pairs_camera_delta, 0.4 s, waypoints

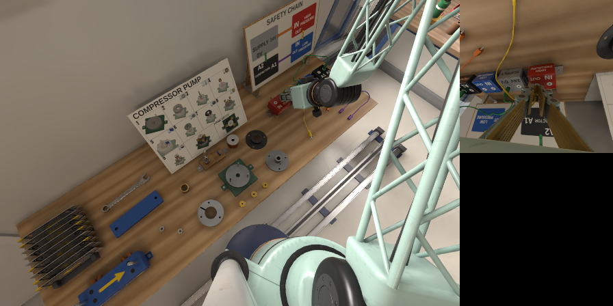R 251 -256 929, -20 -22 95, -95 29 -13, 12. Base. Camera 840, 0 -40 -92

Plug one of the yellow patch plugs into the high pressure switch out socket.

position x=+0 y=+6 z=+19 rotation rx=-0.1 ry=+0.2 rz=+0.0 grip=-12 | base forward=+0 left=+0 turn_left=+0.0
